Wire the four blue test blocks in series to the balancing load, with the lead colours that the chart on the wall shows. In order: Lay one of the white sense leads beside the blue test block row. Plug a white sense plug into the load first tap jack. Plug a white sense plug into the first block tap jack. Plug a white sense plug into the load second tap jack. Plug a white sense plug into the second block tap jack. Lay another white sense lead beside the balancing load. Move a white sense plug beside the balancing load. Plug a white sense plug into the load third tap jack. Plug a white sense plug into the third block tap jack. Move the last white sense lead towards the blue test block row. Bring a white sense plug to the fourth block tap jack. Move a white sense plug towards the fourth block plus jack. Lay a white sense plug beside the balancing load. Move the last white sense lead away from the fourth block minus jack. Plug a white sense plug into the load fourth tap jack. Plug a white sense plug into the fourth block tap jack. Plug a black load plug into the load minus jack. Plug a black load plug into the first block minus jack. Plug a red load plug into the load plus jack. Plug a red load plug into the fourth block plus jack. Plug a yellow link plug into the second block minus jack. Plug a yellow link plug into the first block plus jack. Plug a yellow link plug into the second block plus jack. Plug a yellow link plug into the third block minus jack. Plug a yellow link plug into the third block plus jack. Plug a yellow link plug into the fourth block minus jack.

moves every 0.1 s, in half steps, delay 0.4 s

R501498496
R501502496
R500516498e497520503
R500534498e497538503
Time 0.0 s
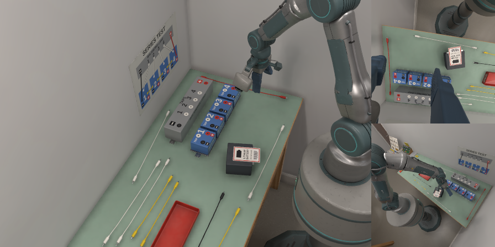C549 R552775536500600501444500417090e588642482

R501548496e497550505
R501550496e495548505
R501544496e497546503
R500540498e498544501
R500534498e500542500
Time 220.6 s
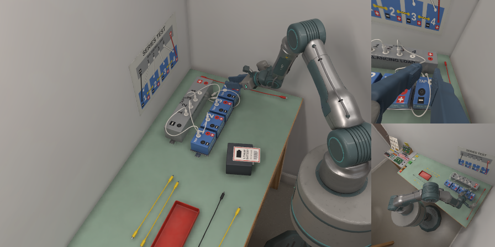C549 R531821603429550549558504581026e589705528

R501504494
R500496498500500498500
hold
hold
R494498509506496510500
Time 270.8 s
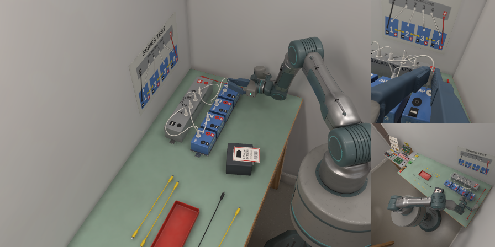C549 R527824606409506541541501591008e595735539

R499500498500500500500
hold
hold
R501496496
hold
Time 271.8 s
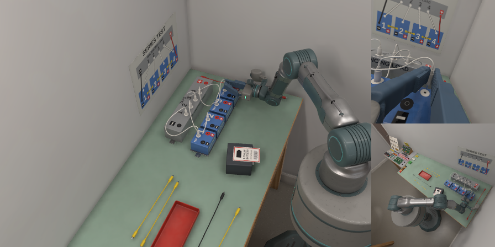C549 R524829611410499544544499590008e592747539

R501506496
hold
hold
R500504498
R500508498
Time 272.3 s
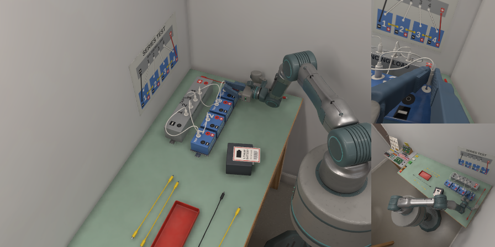C549 R524832611410499543543499590008e592749539

R501506496
hold
R501496496
R501494496500500500510
R501492496
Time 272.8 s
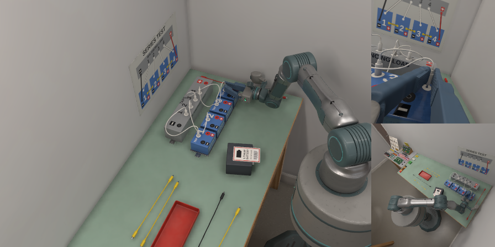C549 R524833611410499544544499590008e592751539

hold
hold
R500496498499500498500
R493496504489500479500
R486496507479500458500
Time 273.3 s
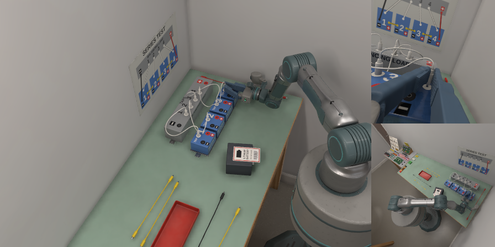C549 R524834611410499544544499590011e592751539

R489494504474500446500
R497500497474500446500
R501498496484500463500
R501496496494500484482
R501498496
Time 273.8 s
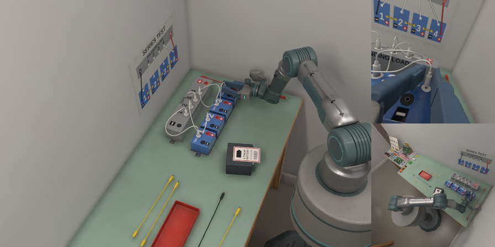C549 R522833612411514543544499590018e591741539

hold
hold
hold
hold
R499506496
